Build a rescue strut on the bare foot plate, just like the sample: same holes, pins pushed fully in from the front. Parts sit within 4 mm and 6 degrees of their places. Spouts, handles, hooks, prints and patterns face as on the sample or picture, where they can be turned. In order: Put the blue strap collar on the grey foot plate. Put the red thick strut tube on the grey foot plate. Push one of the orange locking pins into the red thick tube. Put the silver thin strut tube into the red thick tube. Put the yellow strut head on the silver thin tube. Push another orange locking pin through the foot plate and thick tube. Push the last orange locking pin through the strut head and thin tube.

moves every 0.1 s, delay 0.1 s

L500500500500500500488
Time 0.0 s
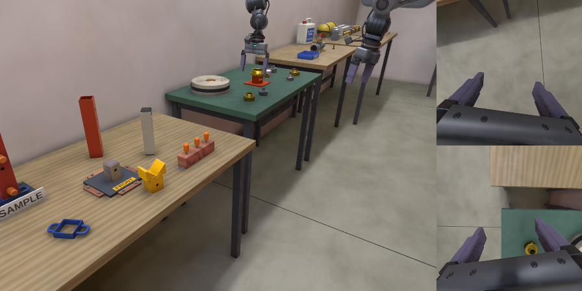C527 R543583616492599489408497538094e567496691 L640580562485599503582511556094e704480519

R504495497 L501501498500498500500
R510487494499501498500 L504502495500496500500
R516479489497503496500 L511505488500492501500
R521473486495504495500 L519510479500488502500
R526468483493505493500 L526514471500487502500
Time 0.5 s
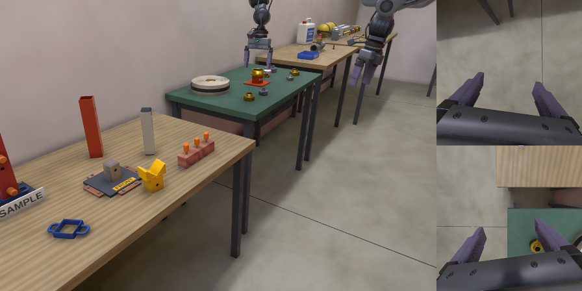C527 R550574611496599485409503542094e566493692 L645582556483599501574512566094e710482516

R529464480492506491500 L529516467500487503500
R531461479492507490500 L529516465500487504500
R532461479492507490500 L530516464500487505500
R531461479492507490500 L528515468500487506500
R531460479491507490500 L523513472500488507500
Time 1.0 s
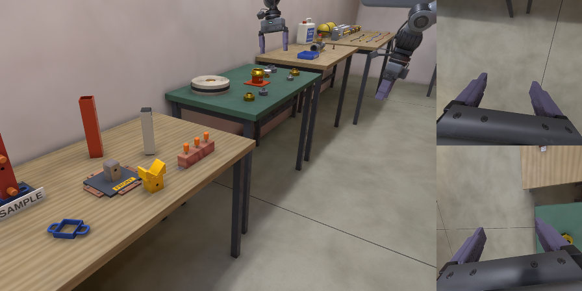C527 R567553600510595470418525551094e566489693 L661591538475597496554517582082e736487509

R530459479491507490500 L515508480500490506500
R531460479492506490500 L508504489500492504500
R530460479492506491500 L503502496500496503500
R530460479491507491500 L501501498
R529463481492506491500
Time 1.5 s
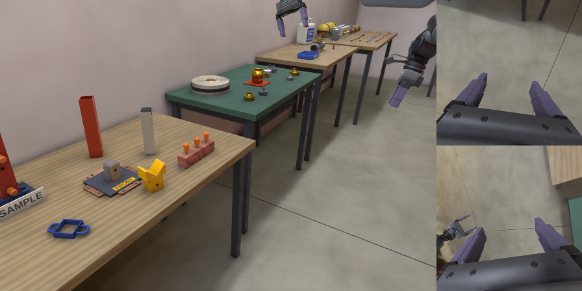C527 R584531589521586453431547555094e565486693 L666593532469595493543521588082e747489509

R525466482493505492500
R520472485495504494500
R517478489497502496500e497499492
R511486493498501498500e498497496
R504494497e499496499
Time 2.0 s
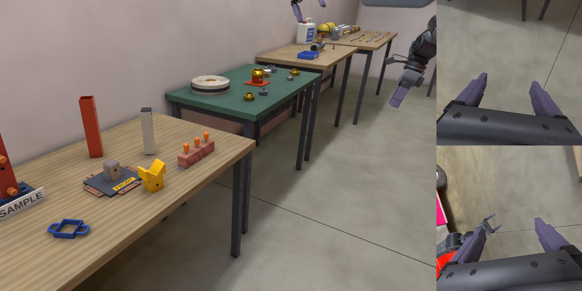C527 R594517582525579444440558555094e564486689 L666593532469595493543521588082e747489509

Re500499501
hold
hold
B502500498
B506501492
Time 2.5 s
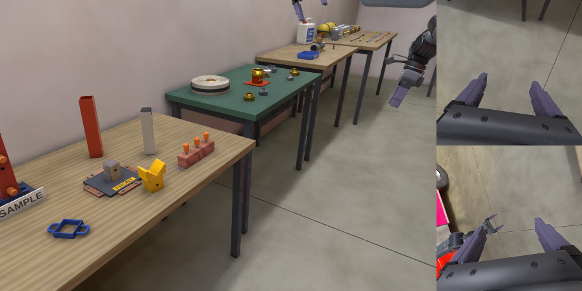C527 R594517582525579444440558555094e564486689 L666593532469595493543521588082e746489509

L499499500500499500500 B513502484
B520503475
B526504468
B531505461
L500500499 B537505454
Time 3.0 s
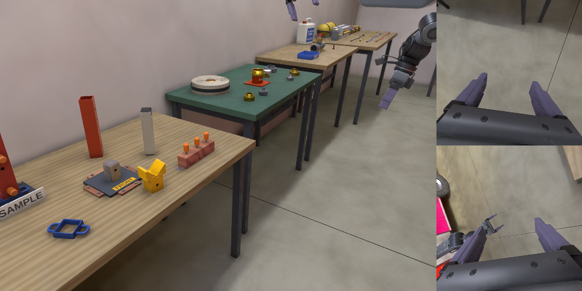C527 R583517583519579442446558561094e564486692 L650593526468595496551521583082e727489495

B542505447
B547506441
B551506435
B555506431
B559506427
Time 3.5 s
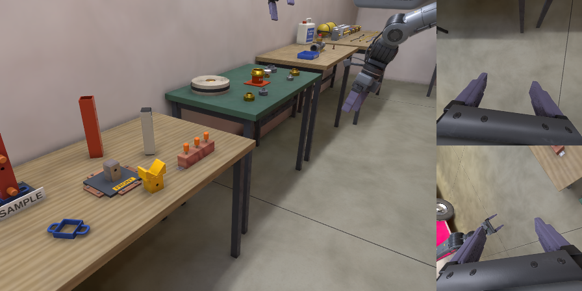C527 R560517588505579439462558572094e567486699 L611593517468595503569521569082e680489469

B561506424
B562506421
B564507419
B565507419
B565506419
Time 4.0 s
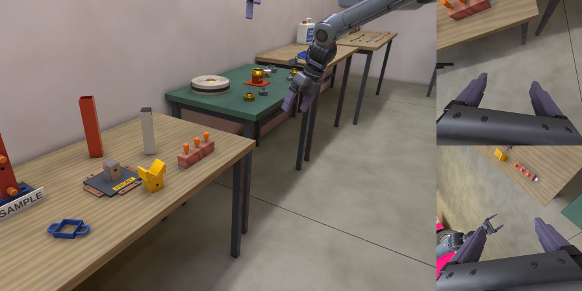C527 R532517604487579440485558580094e572486707 L560593521471595513587521545082e611489454

B564506419
B563506420
B561507423
B559507427
B556506431
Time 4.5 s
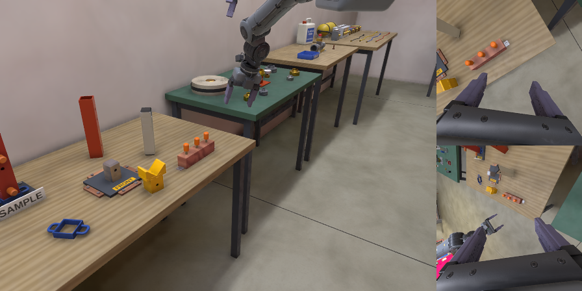C527 R511517627469579447510558581094e580486714 L512593539476595521596521517082e541489461

B552505435
B548505439
B543506445
B538506452
B533505459
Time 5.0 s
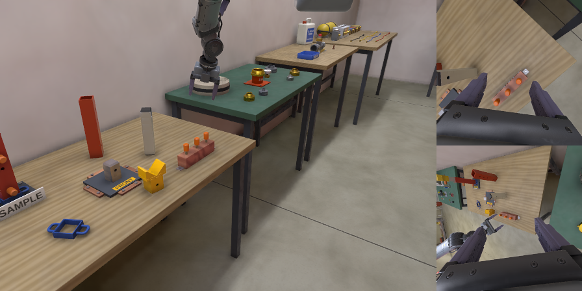C527 R500517647458579455527558577094e587486717 L482593562481595526598521495082e492489479

B527503466
B521503474
B514502482
B507501490
hold
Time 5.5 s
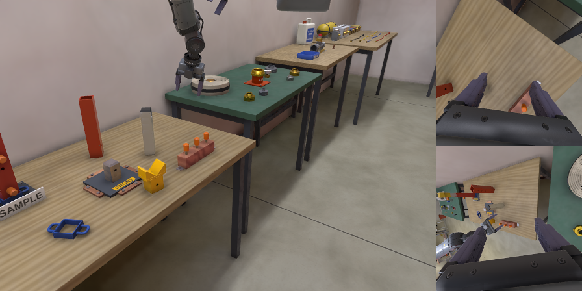C527 R497517656454579459534558574094e590486718 L471593573483595527597521486082e474489489

hold
hold
hold
hold
hold
R500501500
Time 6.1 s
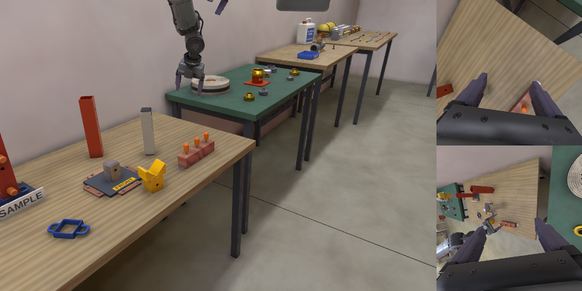C527 R497517656455579459534558574094e590486718 L471593573483595527597521486082e474489489

R500503500e500503500 Le500501499
R500505500e500506500 L500499500e500502499
R500507500e500507500 Le500503499
R500508500e500508500 Le500503499
R500509500e500510500 Le499504498
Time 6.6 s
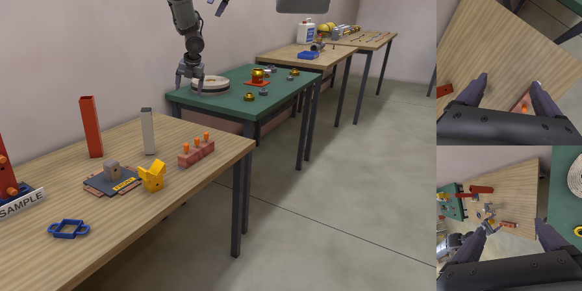C527 R497520656455579459534558574094e590489718 L471593573483595527597521486082e474490489

R500511500e500511500 Le499505498
R500512500e500513500 Le500506498
R500514500e500514500 Le500506498
R500516500e500516500 Le500506498
R500517500e500516500 Le500506498
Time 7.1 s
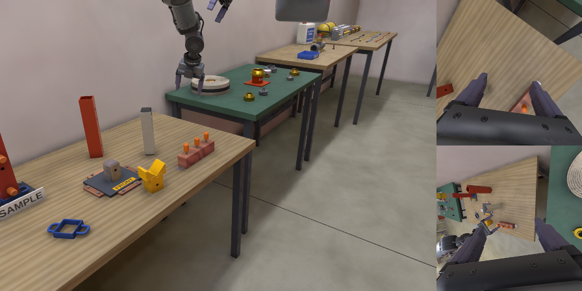C527 R497528656455579459534558574094e590496718 L471593573483595527597521486082e474494487

R500517500e501516500 Le500506498
R500519500e501516500 Le500507498
R500520500e501516500 Le500507498
R500518500e501517500 Le500507498
R500516500e500516500 Le500506498
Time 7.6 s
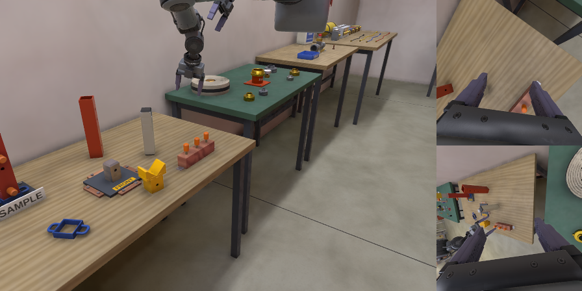C527 R497538656454579459534558574094e590505718 L471593573483595527597521486082e474497486

R500515500e500515500 Le500506499
R500515500e500516500 Le500507499
R500517500e500517500 L500500500e501508498
R500516500e500516500 Le501507498
R500515500e500515500 Le501506499
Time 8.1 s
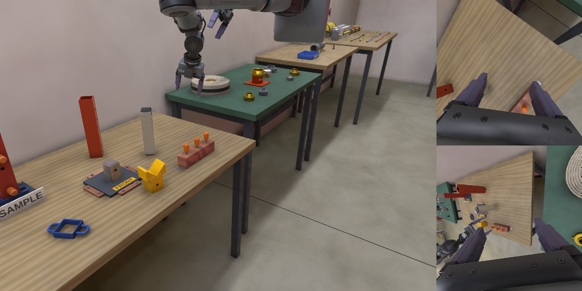C527 R497547656454579459534558574094e590514718 L471593573484595527597521486082e474501485

R500515500e500516500 Le501506499
R500516500e500517500 Le501507499
R500517500e500517500 Le501507499
R500517500e500517500 Le501507499
R500516500e500516500 Le501507499
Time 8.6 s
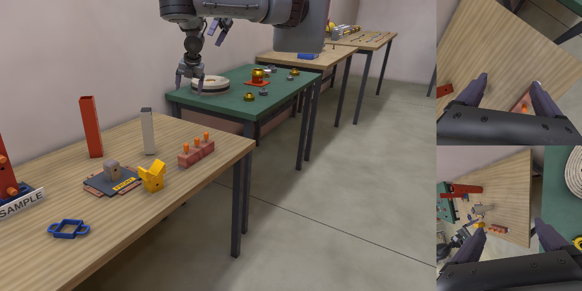C527 R497556656454579459534558574094e590523718 L471593573483595527597521486082e475505484

R500515500e500515500 Le502507499
R500518500e500518500 Le502508498
R501518500e500519500 Le502508498
R500518500e500518500 Le502508499
R500518500e500518500 Le502508499
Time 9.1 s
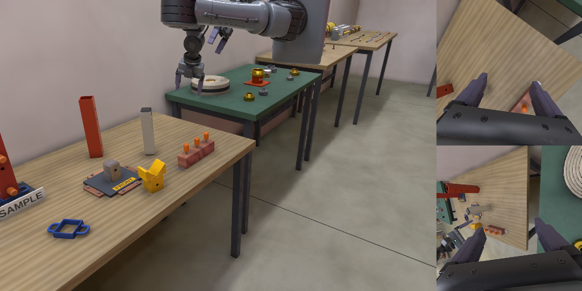C527 R497565656455579459534558574094e590533718 L471593573483595527597521486082e476509483

R500518500e500518500 L500500500e502508499
R500517500e500517500 Le502508499
R500516500e500516500 Le502508499
R500515500e500516500 Le502507499
R500514500e500515500 L500501500e503507499
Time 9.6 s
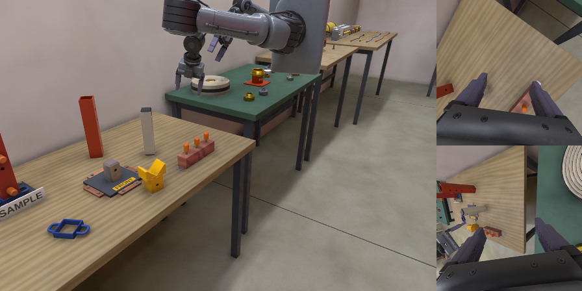C527 R497575656454579459534558574094e590542718 L471593573484595527597521486082e477514482

R500513500e498516500 Le503508499
R500511500e498516500 Le503508499
R500509500e499512500 Le502506500
R500507500e499508500 Le501504500
R500506500e500506500 Le501503500
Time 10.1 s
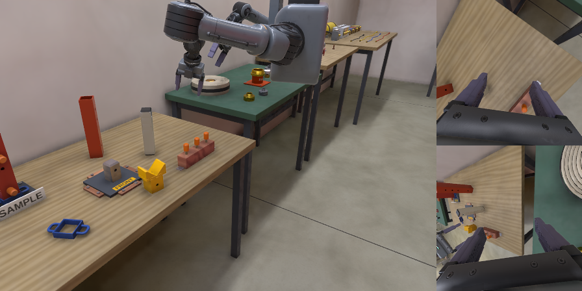C527 R497580656454579459534558574094e590549718 L471593573483595527597521486082e479517482

R500505500 L500501500
R500503500
hold
hold
hold
L498502496501497499500
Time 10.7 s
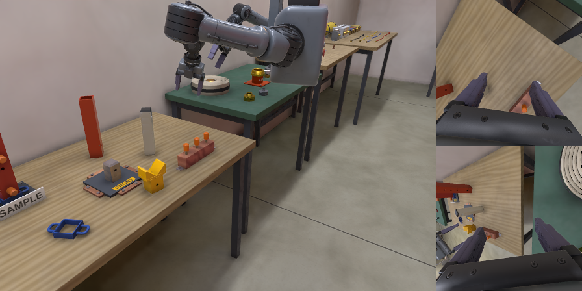C527 R497581656455579459534558574094e590550718 L471593573484595527597521486082e479518482

L494503491502493499500
L490504482503489498500
L486505474505486497500
L480507465505484497500
L476509458505483497500
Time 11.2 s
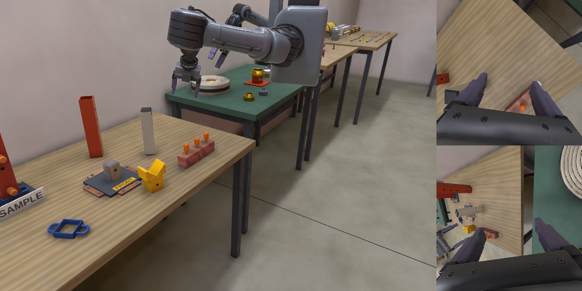C527 R497581657454579459534558574094e590550718 L466595564482594530598517506082e485523468

L474510455504484498500
L474510453503485498500
L474510453503486498500
L474510453503487499500
L474511453503488500500
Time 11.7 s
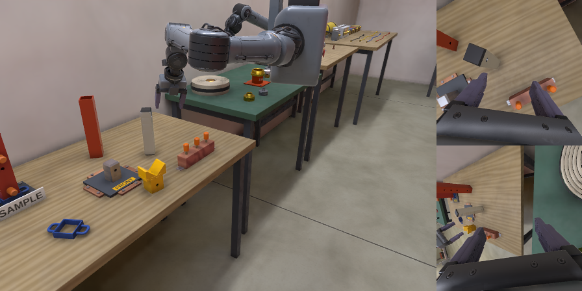C527 R497581656454579459534558574094e590550718 L452600538477592531593512535082e501532450

L474511453502489500500
L473510452502489500500
L473510453502488500500
L473510453502489500500
L473511453502489500500
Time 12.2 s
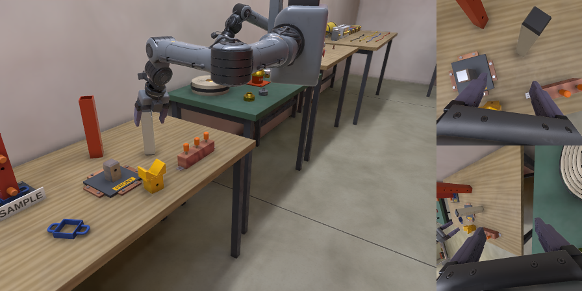C527 R497581656454579459534558574094e590550718 L437606512471591529583509555082e512537442

L473511453502489501500
L474511453501489501500
L474511453501489501500
L473511453502489502500
L473512452502489502500
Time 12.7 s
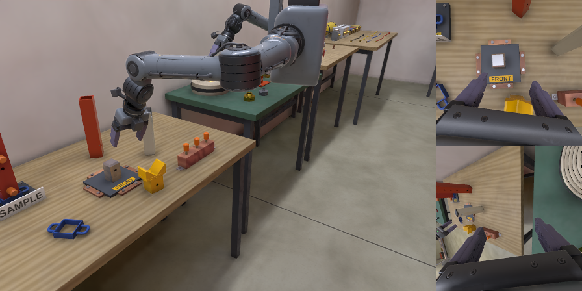C527 R497581656454579459534558574094e590550718 L423612486464590526570507571082e515539440

L474512453502488502500
L473513453502488503500
L473513454502488503500
Re500500501 L474513454502487503500e488500507
L473514453503486504500e486500508
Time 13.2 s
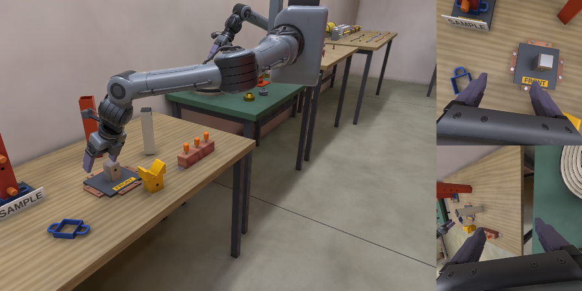C527 R497582656454579459534558574094e590550718 L408620459455587521552506585082e511540443

L472514453503486505500
L474518454503485505500
L476519458504484505500
L478519463504483505500
L482520472504484506500
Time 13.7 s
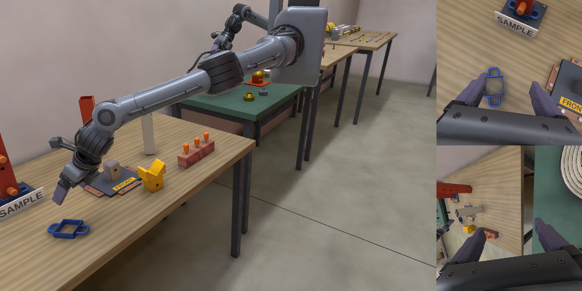C527 R497581656454579459534558574094e590550718 L394629434444582512526503597082e500546450

L488521480504486505500
L494521490502492503500
L497520497501497501500
L499512500500499501500
L500504501
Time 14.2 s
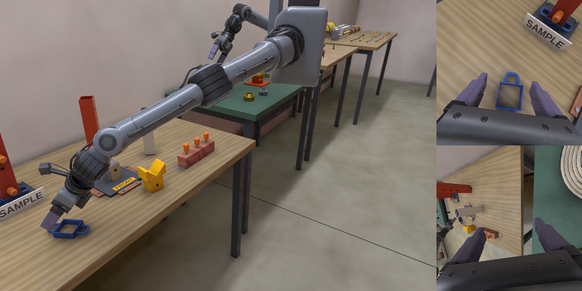C527 R497582656454579459534558574094e590550718 L390639426438578506509500600082e496554455

hold
hold
L503500503500500497500
L507500505500500494500
L508507505500500493500
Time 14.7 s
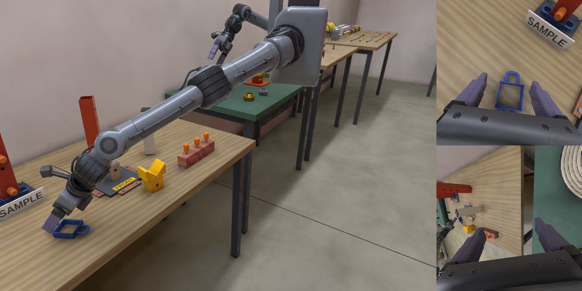C527 R497582656455579459534558574094e590550718 L391639427439579506509500600082e496553454

L508515504499501493500
L506521504
L503522502500500499460
L501518500500500500460
L500511500500500500460
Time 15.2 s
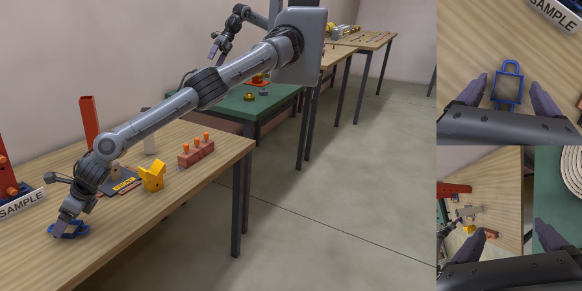C527 R497582657455579459534558574094e590550718 L394648429446584505510500600082e493558459

L499505500500500500460
L499501500500500500460
L500501500500500500490
L500501500500500500490
L500501500500500500490
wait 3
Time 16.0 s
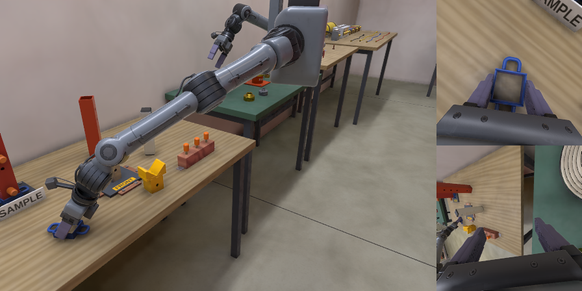C527 R497582656454579459534558574094e590550718 L394650428446584505510500600059e493559460

hold
L500491500
L500481501500499500500
L499474503500496500500
L501473508500491499500
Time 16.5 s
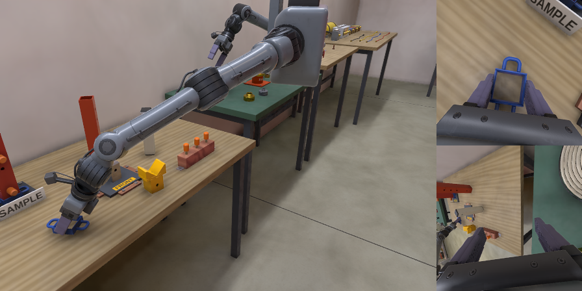C527 R497582656454579459534558574094e590550718 L394644429446584504507500600059e495553456

L504473521500486499500
L506475534500484499500
L508477543500483499500
L508478547500482499500
L508480549500482499500e496491502
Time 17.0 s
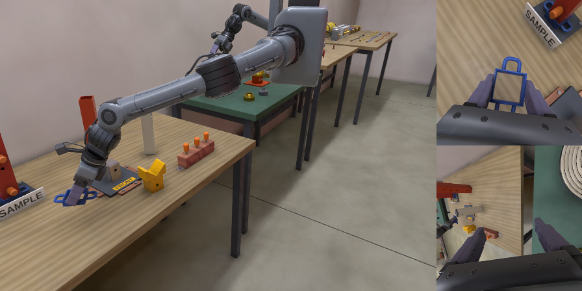C527 R497582656455579459534558574094e590550718 L397630448449585487477501597059e502544448

L509482549500482500500e489491508
L509485547500482500500
L508487543500482500500
L507490535500482500500
L505492527500483501500
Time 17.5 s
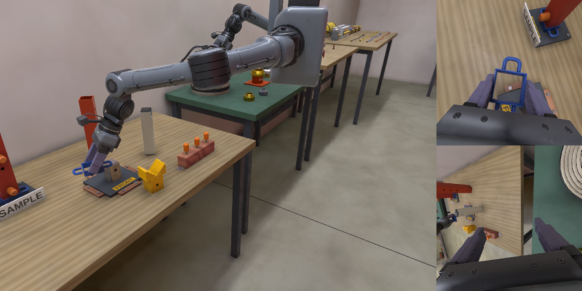C527 R497581657455579459534558574094e590550718 L402622471455584471446500584059e494541455

L503496517500486501500
L502498509500491500500
L501499503500495500500
hold
hold
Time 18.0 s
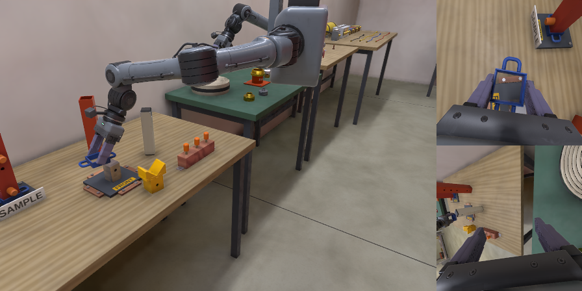C527 R497582656455579459534558574094e590550718 L403621476459584464433500575059e489541461

hold
R500499500 L500501500
R500497500e499498500 Le499496501
R499494500e499495500 Le499494501
R499492500e500492500 Le499494501
R500490500e500490500 Le500493501
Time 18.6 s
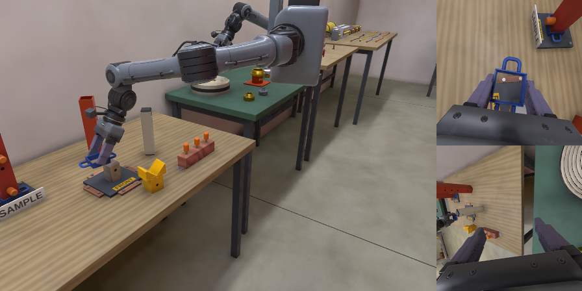C527 R497579657454579459534558574094e590548718 L403621476459584464433500575059e489540461

R500489500e500488500 L500500500e499492502
R500487499e500486500 Le499491502
R500485500e500484500 Le499491502
R500483500e500482500 Le498489503
R499482500e499483500 Le498489503
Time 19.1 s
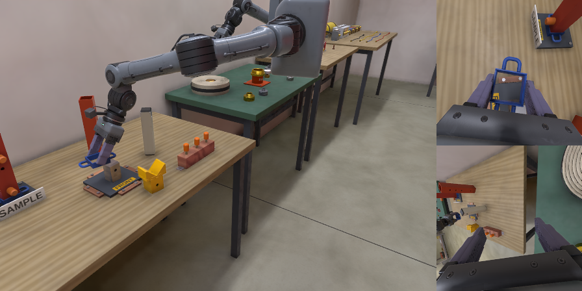C527 R497571656455579459534558574094e590540718 L403621476459584464433500575059e488535462

R500480500e499483500 Le498490503
R500479500e498484500 Le499491503
R500480500e499483500 Le498490504
R500483500e500483500 Le498489504
R500483500e500483500 Le498489504
